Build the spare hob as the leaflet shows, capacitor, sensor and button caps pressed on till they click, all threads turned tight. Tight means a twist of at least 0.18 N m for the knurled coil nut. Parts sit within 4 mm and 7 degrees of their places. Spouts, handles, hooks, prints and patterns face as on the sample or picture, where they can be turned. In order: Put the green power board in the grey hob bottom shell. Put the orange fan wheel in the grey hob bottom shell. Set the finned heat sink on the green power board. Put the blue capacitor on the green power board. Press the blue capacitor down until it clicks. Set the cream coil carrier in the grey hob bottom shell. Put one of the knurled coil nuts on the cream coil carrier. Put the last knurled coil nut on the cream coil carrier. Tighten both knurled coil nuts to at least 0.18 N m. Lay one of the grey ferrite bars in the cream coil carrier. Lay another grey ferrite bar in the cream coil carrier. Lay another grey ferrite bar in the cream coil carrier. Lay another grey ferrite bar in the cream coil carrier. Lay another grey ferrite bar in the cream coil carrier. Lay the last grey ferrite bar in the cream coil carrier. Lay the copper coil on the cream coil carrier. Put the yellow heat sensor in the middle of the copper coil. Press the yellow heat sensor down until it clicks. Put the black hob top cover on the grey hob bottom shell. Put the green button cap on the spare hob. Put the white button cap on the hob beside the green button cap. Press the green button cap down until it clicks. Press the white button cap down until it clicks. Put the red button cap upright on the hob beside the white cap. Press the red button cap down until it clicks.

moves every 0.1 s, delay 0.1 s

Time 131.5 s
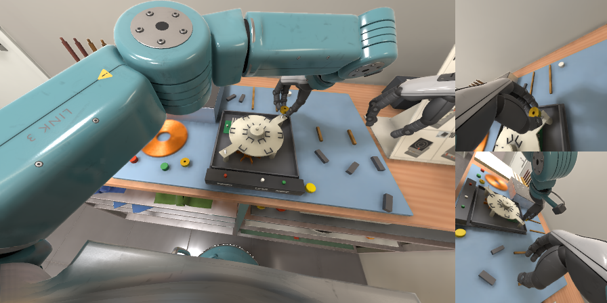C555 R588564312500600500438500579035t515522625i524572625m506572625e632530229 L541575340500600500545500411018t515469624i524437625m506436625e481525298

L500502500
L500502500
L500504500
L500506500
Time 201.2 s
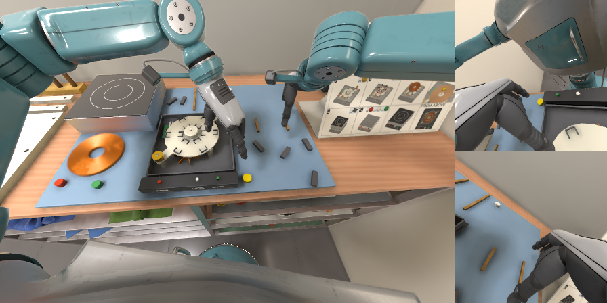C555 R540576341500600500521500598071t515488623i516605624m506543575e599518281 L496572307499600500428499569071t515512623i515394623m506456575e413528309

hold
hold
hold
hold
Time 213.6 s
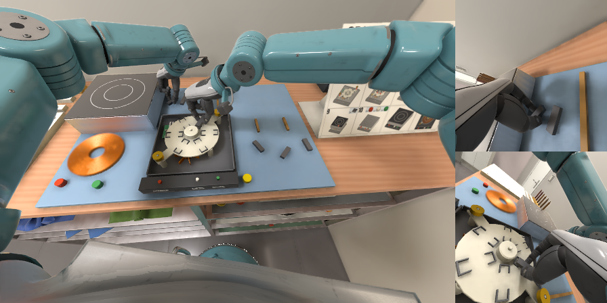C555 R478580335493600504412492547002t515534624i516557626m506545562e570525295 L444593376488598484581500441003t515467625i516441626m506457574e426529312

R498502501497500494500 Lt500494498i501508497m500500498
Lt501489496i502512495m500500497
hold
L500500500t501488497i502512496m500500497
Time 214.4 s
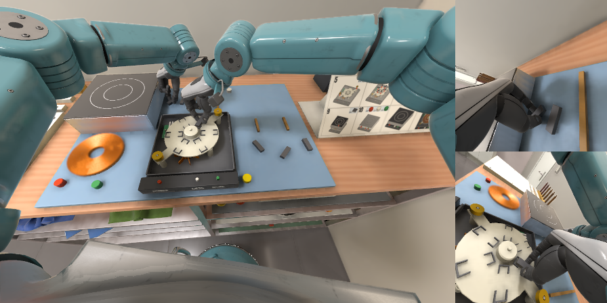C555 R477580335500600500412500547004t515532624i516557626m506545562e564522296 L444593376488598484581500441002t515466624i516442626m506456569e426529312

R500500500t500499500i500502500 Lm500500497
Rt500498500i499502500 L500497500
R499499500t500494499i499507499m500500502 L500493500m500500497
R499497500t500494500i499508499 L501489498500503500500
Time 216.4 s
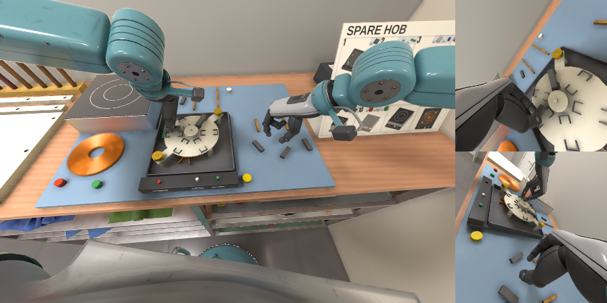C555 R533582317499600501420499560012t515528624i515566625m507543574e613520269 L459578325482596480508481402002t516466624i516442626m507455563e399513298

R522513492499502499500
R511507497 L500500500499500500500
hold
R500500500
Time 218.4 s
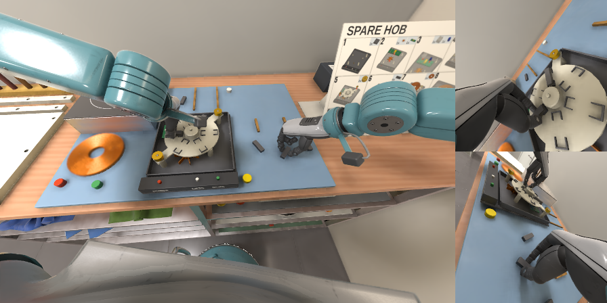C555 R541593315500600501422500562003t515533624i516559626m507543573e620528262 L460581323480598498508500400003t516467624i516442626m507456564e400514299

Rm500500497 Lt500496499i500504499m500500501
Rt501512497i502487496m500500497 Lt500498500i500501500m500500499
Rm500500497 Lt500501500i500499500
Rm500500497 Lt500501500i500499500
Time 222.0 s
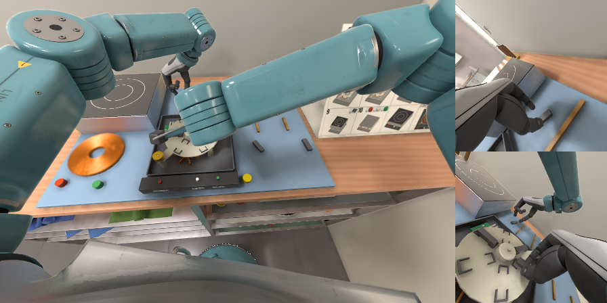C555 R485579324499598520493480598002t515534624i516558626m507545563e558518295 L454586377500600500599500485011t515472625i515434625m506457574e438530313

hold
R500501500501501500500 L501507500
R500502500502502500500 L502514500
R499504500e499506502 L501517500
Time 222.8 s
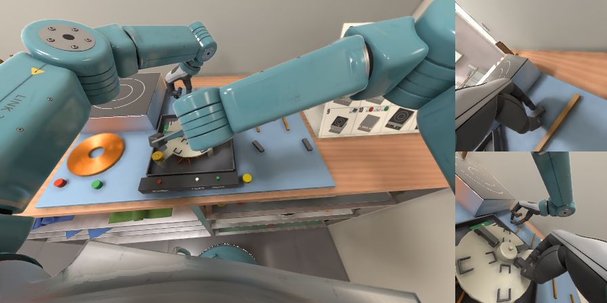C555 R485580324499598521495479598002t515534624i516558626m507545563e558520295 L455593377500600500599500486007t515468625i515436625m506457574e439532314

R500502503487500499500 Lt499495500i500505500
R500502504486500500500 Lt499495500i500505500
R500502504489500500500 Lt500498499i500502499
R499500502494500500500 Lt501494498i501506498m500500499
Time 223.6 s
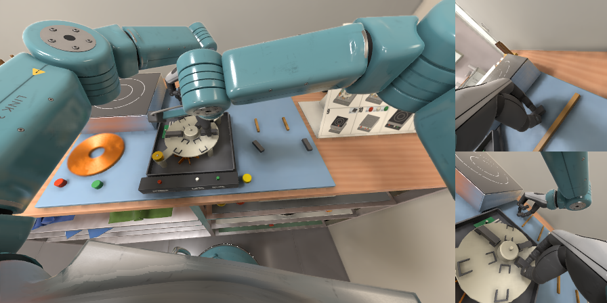C555 R485581325500600500495500600002t515534624i516558626m507545563e559522296 L455593377500600500599500485001t515465624i516441625m506456571e439533314

Rt500503499i500497499 Lm500500497
R500499500t500499500i500501500 Lm500500497
Rt500499500i500502500
Rt500498500i500502500 Lm500500497
Rt500498500i500502500
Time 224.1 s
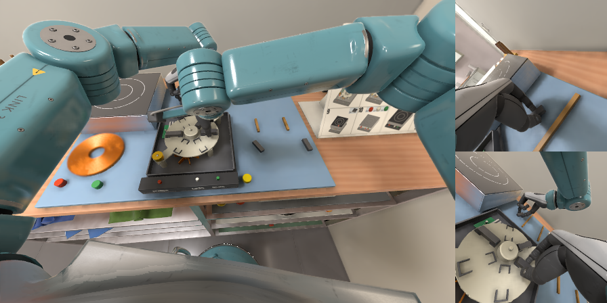C555 R485580325500600500495500600005t515532624i516560626m507545563e559522296 L455593377500600500599500485001t515465624i516441625m506456568e439533314

R500499500t500495500i499506500m500500502 Lm500500497
R500497500i499506499
R500494500t500497500m500499507 Lm500499497
R500491500m500499504
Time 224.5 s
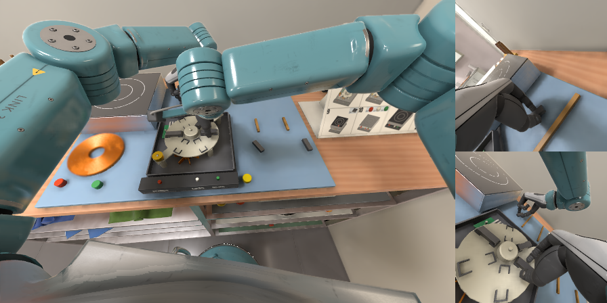C555 R485580325500600500495500600011t515528624i515564626m507545564e559522296 L455593377500600500599500485001t515465624i516441625m506456565e439533314

R501490500m500497505
R506494500500502500500i500499500m499499504
R511498500500506500500
R520500499499511500500
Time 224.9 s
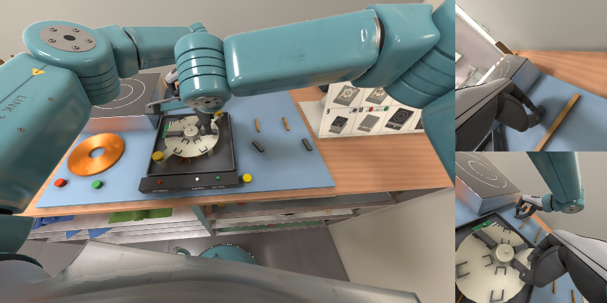C555 R486577325500600500496500600012t515527624i515567625m507542570e560520295 L455593377500600500599500485002t515464624i516441625m506455563e439533314

R528500499499515500500m500501502 L500499500
R533499499500518499500e514493497 L500496500
R534500499500519499500 L500493500
R534500499500519499500m500501502 L500488500
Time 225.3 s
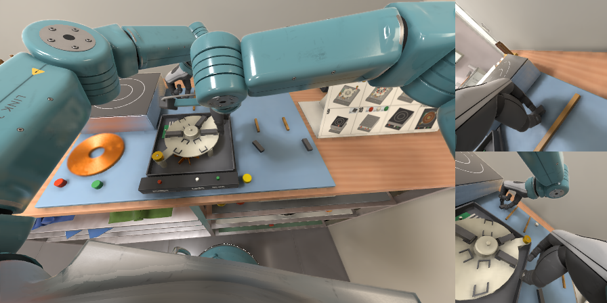C555 R496576324500600500516500599012t515527624i515566625m506543573e565519295 L455592377500600500599500485002t515464624i516441625m506455563e439532313

R534500499500518500500 L500483499
R534500499500518500500 L501472496500501501500
R534500499500519500500 L502463490500503502500
R534500499500519499500e515493494 L505465476500504503500e482472494
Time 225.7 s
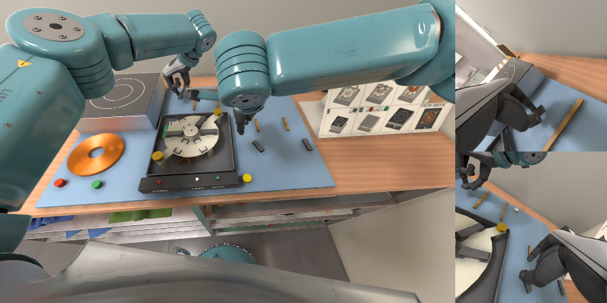C555 R511576324500600500542500591012t515527624i515566625m506544574e573519293 L455585376500600500599500485002t515464624i516441625m506455563e438528313

R534500498500518499500e513484491 L509476462501505503500e478466491
R534500498500518499500e506488494 L510488453501506504500e482464488
R534501499499519500500e512484490 L509496449500506504500e487470489
R534504499499519500500e514489491 L509501449499505504500e494473489
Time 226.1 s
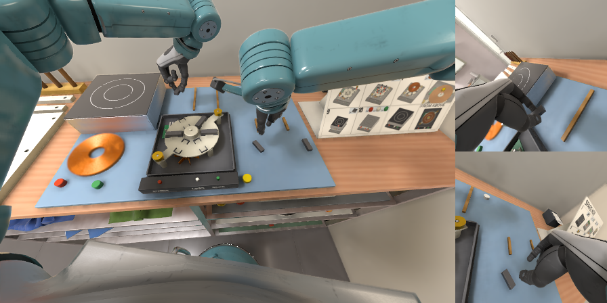C555 R525576323500600501565499576012t515527624i515566625m506544575e579514290 L458573362495600503597505477002t515464624i516441625m506455563e430514310

R533504499500519500500e513491492 L510501449500505504500e499475489
R533507499500518499500e511493492 L511501448500506504500e506475489
R533507500500518499500e512496493 L511501448500506504500e507479490
R532509499500519500500e514503495 L511501448500506503500t502488497e512477488
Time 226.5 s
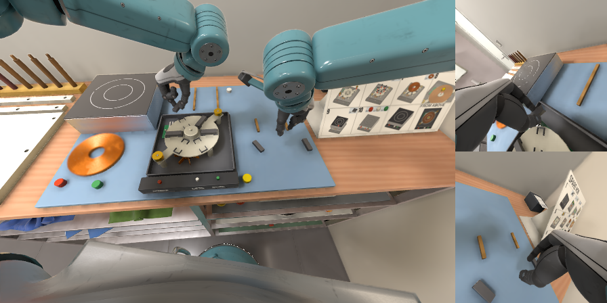C555 R540578323500600500584500555012t515527624i515566625m506544575e584510287 L462574341489599504594512469002t515464624i516441625m506455563e429503305

R531511499500519500500 L510501449500505503500e518477487
R530512499500518499500 L510503451500505504500
R528512499500516499500 L509506457501505504500
R521510499500513500500 L506511472500504503500
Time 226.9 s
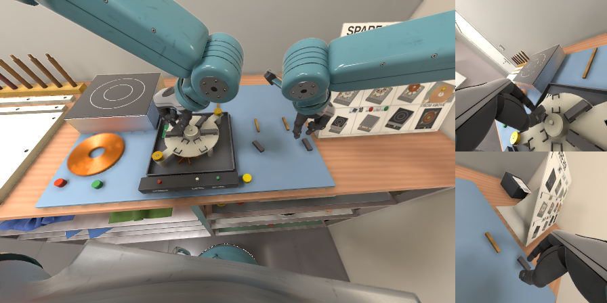C555 R553583322500600500595500530012t515527624i515566625m506544575e590512285 L466574320485599507591517461001t516464625i516440625m506455563e435495300

R514507500500509500500 L503514488500503501500
R507503500 L501511497
R502501500 L500504500499500500500
L500500500
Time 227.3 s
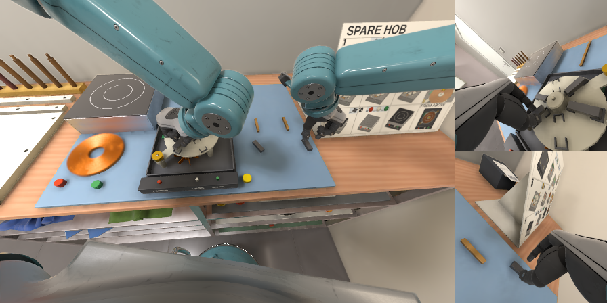C555 R560586322500600500599500516012t515527624i515566625m506544575e594515284 L467578312482598509588520457001t516464625i516440625m506455563e440496301

hold
hold
hold
R499500500
hold
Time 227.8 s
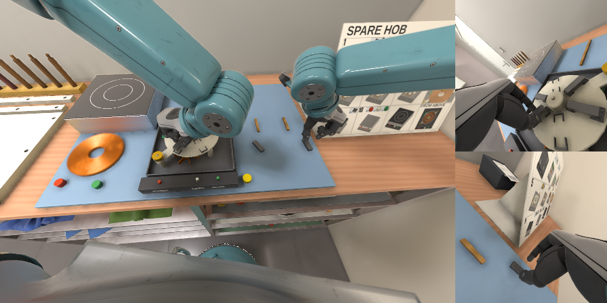C555 R560586322500600500599500517012t515527624i515566625m506544575e594515284 L467579312482598508588520457001t516464625i516440625m506455563e440496301

hold
hold
R499504500 L501501500501500501500
R499508500 L501503500502501502500
R500512500 L501504500501501502500
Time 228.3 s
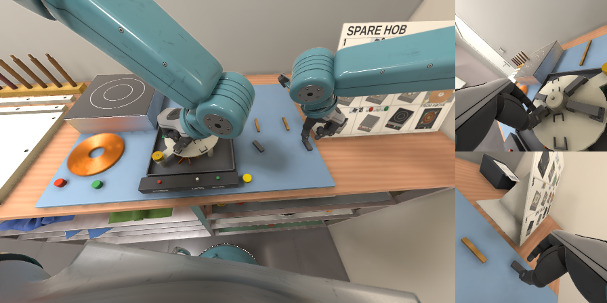C555 R559587322500600500599500517012t515527624i515566625m506544575e593515284 L467579312481598509588521457001t516464625i516440625m506455563e441496301

R500513500 L501503500
R499512500 L501502499499500499500
R499509500t500503500i500497500 L501501499499500497500
R500505500t500505500i500495500 L500501500496500492500
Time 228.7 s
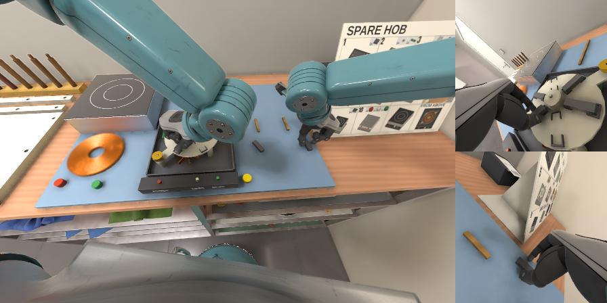C555 R559592322500600500599500517012t515527624i515566625m506544575e593518285 L468580312481598509588521457001t516464625i516440625m506455563e442497301

L498501502494500488500
Rt500504500i500495500 L496502502494500488500
Rt500504500i501494500 L496502501495500490500
Rt500504500i501494500 L498501501497500494500
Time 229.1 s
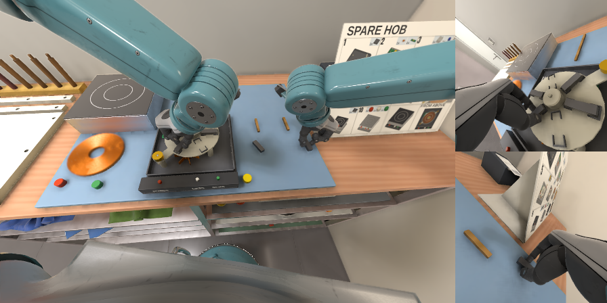C555 R559593322500600500599500517005t515533624i515561626m506544575e593519286 L467581312496600502590504456001t516463624i516440625m506455563e432497301

Rt500502500i501493500
Rt501503499i501494498m500500499
Rt501508497i502490496m500500497
Rt501512496i502488495 Lt501492497i501509497
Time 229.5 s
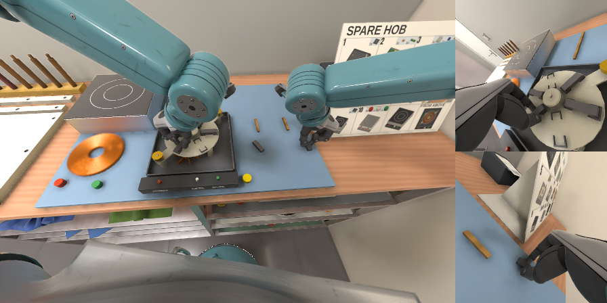C555 R559592322500600500599500517003t515533625i516558626m506544574e593519286 L467581312500600500590500456001t516463624i516440625m506455563e428498301

Rm500500497 Lt500497499i500503499
Rt501513496i502488496m500500497 L500499500t500501500i500499500
Rm500500497 Lt500501500i500498500
Rm500500497 Lt500502500i500498500
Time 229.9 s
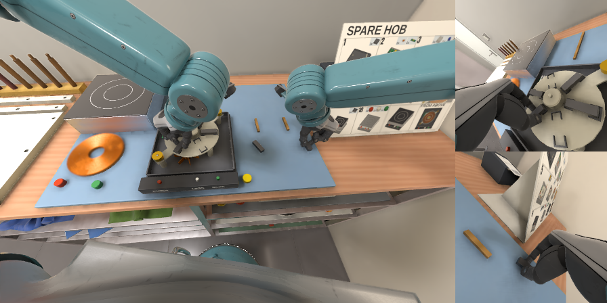C555 R559593322500600500599500517002t515534624i516558626m506544570e593519286 L467581312500600500590500456003t516465625i516438625m506455563e428498301

Lt500502500i500498500
Rm500500497 L500499500t500506500i500496500m500500502
L500497500t500506500
L500494500i500499500m500501507
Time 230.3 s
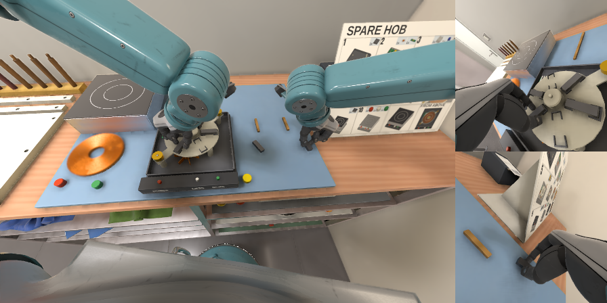C555 R559593322500600500599500517002t515534624i517558626m506544567e593519286 L467580312500600500590500456008t516469625i516435625m506455564e428498301

Rm500500497 L500492500m500501504
L499490500t500503500i500499500m500501507
L497491501500502500500t499508500i499493500m500500505
Rt502512497m500501498 L494493503500506500500t499509500i499492500m500500505
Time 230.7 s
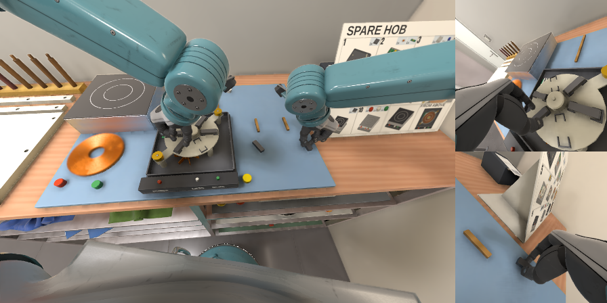C555 R559593322500600500599500517002t515534624i517558626m506544564e593519286 L467577312500600500590500455013t516473625i516433625m506457570e427496300

L489493505500511500500
L484490507500515500500t500503500i500497500m500500502
L481489507500517500500e467496486
R500501500 L480489507500518500500e464498484
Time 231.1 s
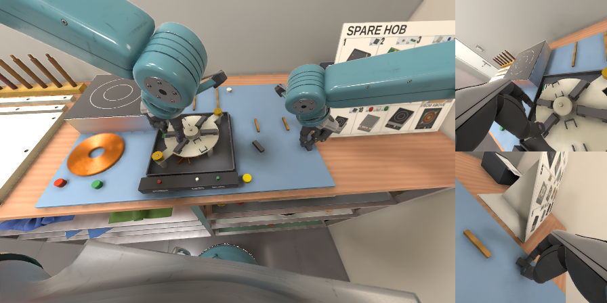C555 R559593322500600500599500517002t515534624i517558626m506545563e593519286 L462573315500600500580500440024t515480625i515426625m506456574e419495297

L479490508500519500500e462502482
L479491508500519500500e460507481
L479492507500518500500e460512481
L479493507500518500500e458520481
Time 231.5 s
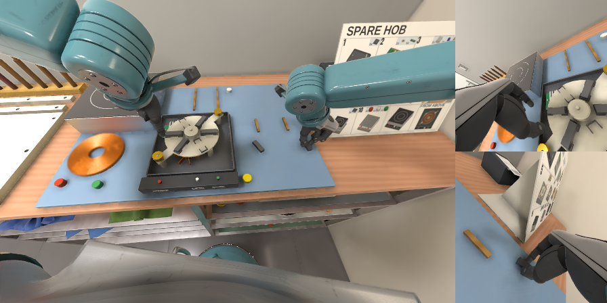C555 R559593322500600500599500517002t515534625i517558626m506545563e593519286 L453569318500600500561500421024t515481625i515426625m506456574e402496290

L479494507501518500500e457528481
L478495506501518501500e458530478
L478496505500518501500e461531475
L478496504500519500500e464536472
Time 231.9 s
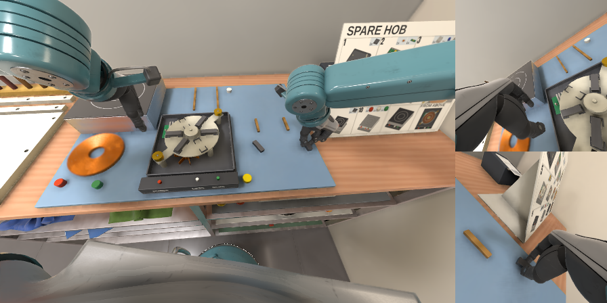C555 R559593322500600500599500517002t515534625i517558626m506545563e593519286 L444566321500600501538501408024t515481625i515426625m506456574e384506281

L477497504500519500500
L476499503499518501500
Rt503512496i501488496 L477499502500518501500
L477500500500519500500
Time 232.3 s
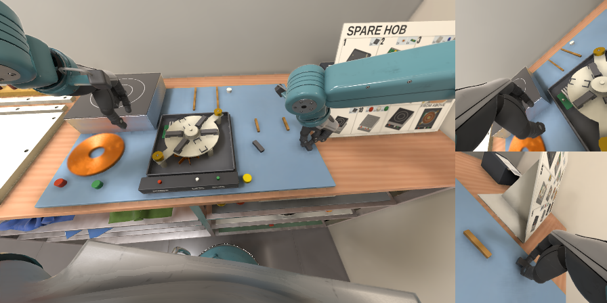C555 R559593322500600500599500517002t515534625i517558626m506545563e593519286 L434565322500600500512500401024t515481625i515426625m506456574e371521269

L477500499500519500500
L476500499500518500500
L476500498500518501500
L476500497500519501500
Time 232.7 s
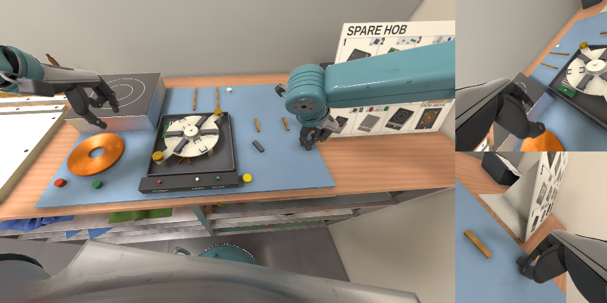C555 R559593322500600500599500517002t517534624i516558626m506545563e593519286 L424565322500600500485500401024t515481625i515426625m506456574e364535256

L477500496500519500500
L477499496500519500500
L477499495500519501500
L476500495500518501500
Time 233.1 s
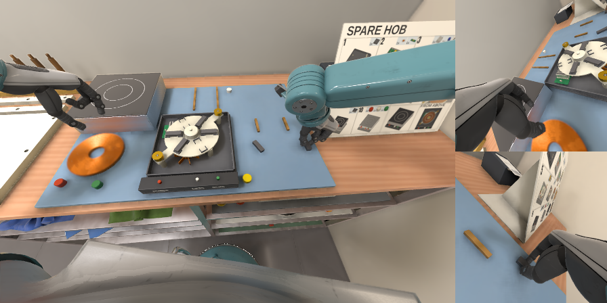C555 R559593322500600500599500517002t517534624i516558626m506545563e593519286 L414565320500600500458500409024t515481625i515426625m506456574e363545246

L477500495500518501500
L479500495500517500500
Rt500512496 L484499496500513500500
L490499497500508500500
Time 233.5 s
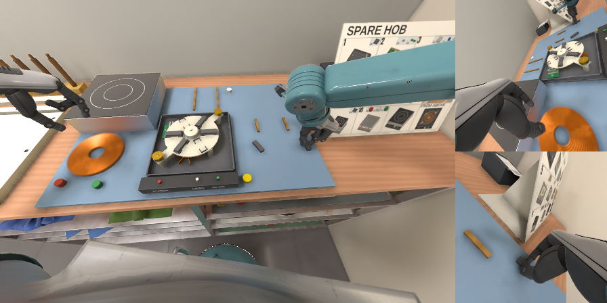C555 R559593322500600500599500517002t517534624i516558626m506545563e593519286 L404565318501600501437501422024t515481625i515426625m506456574e363549242

L495500499500504501500
hold
L500500500
hold
R500500500
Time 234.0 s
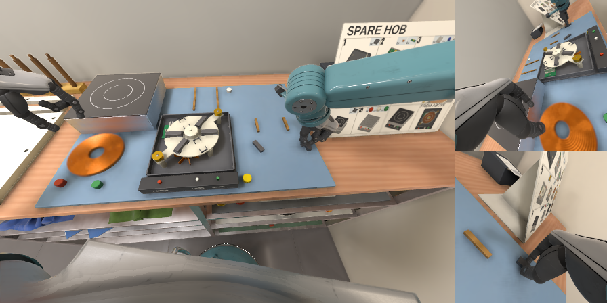C555 R559593322500600500599500517002t516534624i516558626m506545563e593519286 L402565317500600501433500426024t515481625i515426625m506456574e363549242

R500497500
R499494500
R494491500500499501500
R487489499500498501500
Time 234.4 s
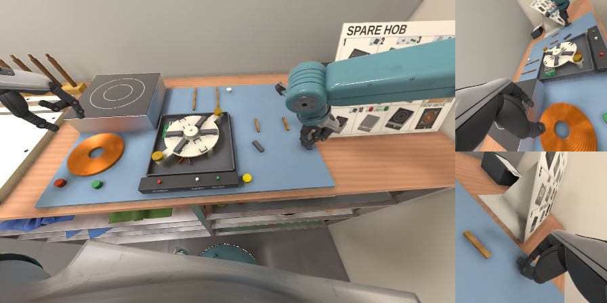C555 R559591322500600500599500517002t516535624i516558626m506545563e593518285 L402565317500600501433500426024t515481625i515426625m506456574e363549242

R475483497500496502500e486487504
R465479496500494503500e477478503
R457478495499493503500e470476504
R454480495499492503500e470483505
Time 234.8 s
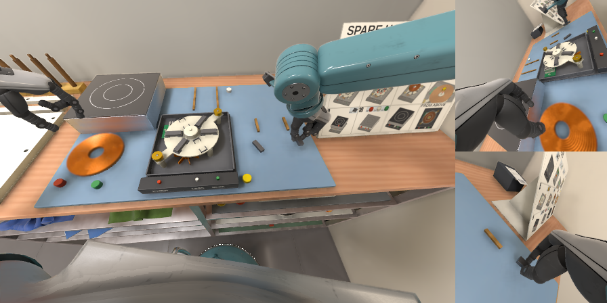C555 R547583321497600500597503524002t516535624i516558626m506545563e587513286 L402564317500600501433500426024t515481625i515426625m506456574e363549242

R451483495499492504500e469489506
R450489495498492504500
R449493495498492504500
R449496495499492504500
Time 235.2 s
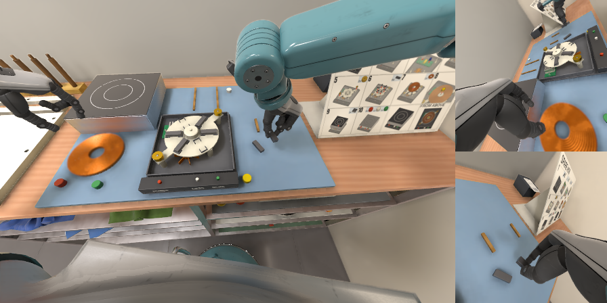C555 R526578318492600497593508535002t516535624i516558626m506545563e573508289 L402565318500600501433500426024t515481625i515426625m506456574e363549242

R449499495499492504500
R449501495498492504500e464514508
R449502495498493503500e466526510 Le500500500
R449502495499493503500e463523506
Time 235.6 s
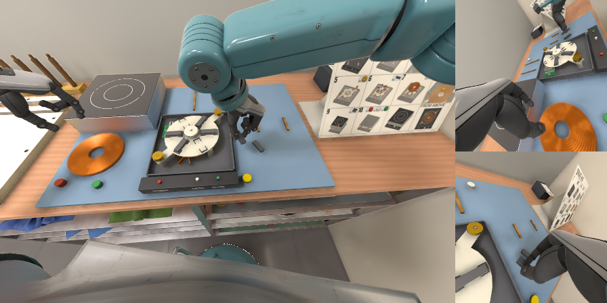C555 R504577316488599493588514545002t516535624i516558626m506545563e558511292 L402565317500600501433500426024t515481625i515426625m506456574e363549242

R451503495499493504500
R454503495499493504500
R465503496499495503500
R478502498499497501500
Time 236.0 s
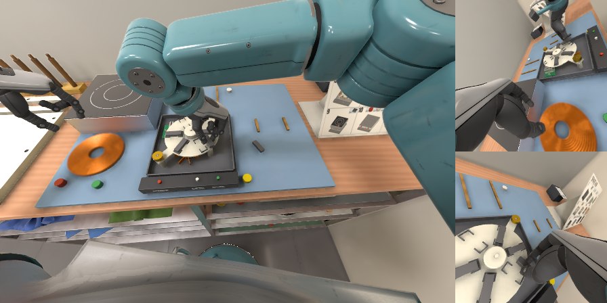C555 R483578314484598490583519553002t516535624i516558626m506545563e542518293 L402565317500600501433500426024t515481625i515426625m506456574e363549242

R490501499500498501500
hold
hold
hold
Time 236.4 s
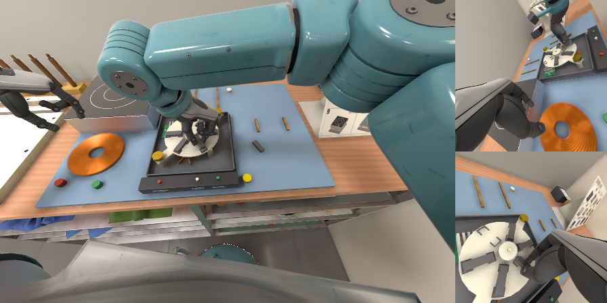C555 R479579314484598489581520555002t516535624i516558626m506545563e537519293 L402565317500600501433500426024t515481625i515426625m506456574e363549242

R500500501499499501500
R501501501499497502500
R501502500t499512496
R500503500
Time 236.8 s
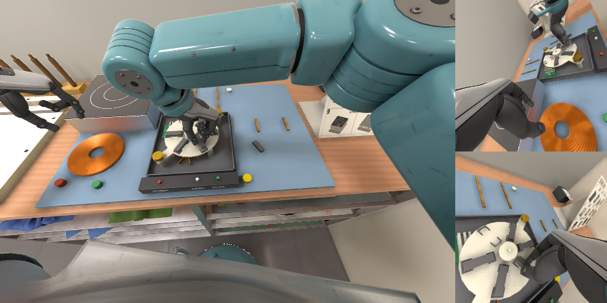C555 R480579314482598488579522557002t516535624i516558626m506545563e539519293 L402565317500600501433500426024t515481625i515426625m506456574e363549242

R501502501500500499500
R501501501501500497500
R500501500505500493500
R498501498508500489500
